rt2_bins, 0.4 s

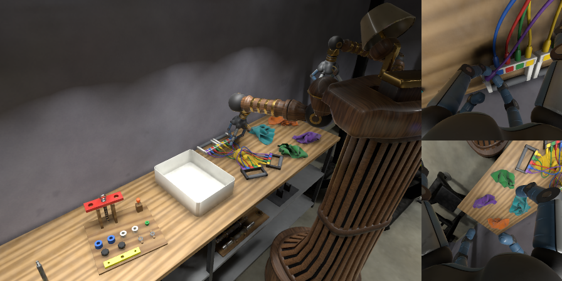R 517 -108 504, 0 0 -100, 89 46 0, 163, tips 0 -148 155, 80 0 179, 0 35 132, -80 0 179. L 775 360 41, 11 25 -96, -86 51 4, 163, tips 0 148 155, 14 0 177, 0 -34 132, -13 2 176. Base. Camera -903 1095 1170, 80 -26 -54, -28 -96 5

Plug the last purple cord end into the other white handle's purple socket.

0 128 128 128 128 128 128 43 128 128 128 128 128 128 128 128 128 128 128 128 129 127 127 134 123 128 42 128 128 128 128 128 128 128 128 128 128 128 128 128 128 128
